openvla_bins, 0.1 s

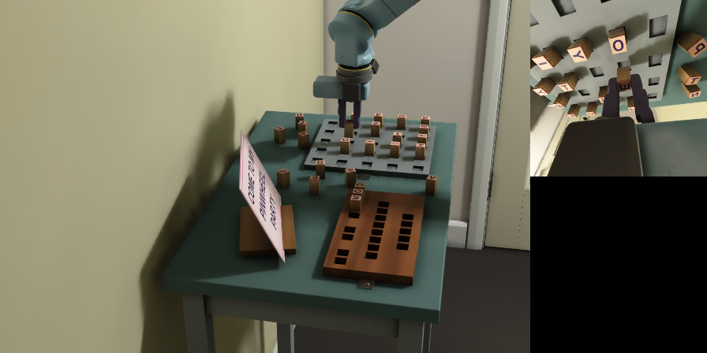R 174 -108 1562, 4 89 46, -97 -9 24, 16. Camera 1516, -4 -88 -47

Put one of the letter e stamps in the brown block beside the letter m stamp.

127 128 119 128 128 128 22
